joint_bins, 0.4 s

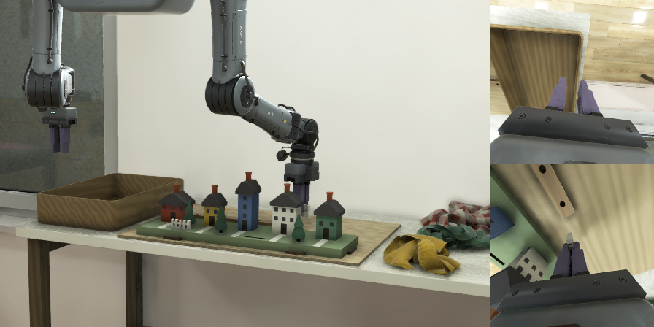R joints -2 -2 10 79 8 -76 92, 396 -305 83, 0 0 -100, 94 -34 0, 7. L joints -12 -5 28 110 15 -97 -50, 302 418 210, 0 0 -100, 12 99 0, 25. Torso joints 703. Base. Camera -1636 -990 517, 91 38 -15, 39 -92 1

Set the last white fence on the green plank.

87 130 114 210 131 85 119 0 128 128 128 128 128 128 128 68 128 128 128 128
